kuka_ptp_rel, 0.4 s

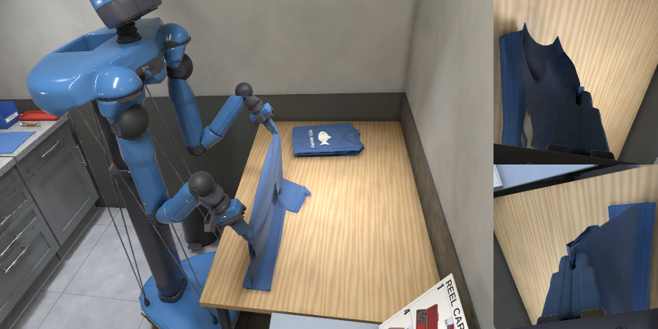R joints 24 -5 143 13 -109 -107, 422 -317 255, 52 0 -86, -86 0 -52, 4. L joints 23 -5 143 13 -108 -106, 422 309 256, 52 0 -85, 85 0 52, 3. Torso joints 716. Base. Camera 673 -1120 1096, -22 79 -57, 98 19 -11

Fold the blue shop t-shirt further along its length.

R: PTP_REL {A1 0.15, A2 -0.08, A3 0.65, A4 0.20, A5 -0.12, A6 0.01}
R: GRIP(0.0)
L: PTP_REL {A1 0.01, A2 0.34, A3 0.30, A4 0.05, A5 -0.61, A6 0.14}
L: GRIP(0.0)
SET_torso({t1 -1.2})
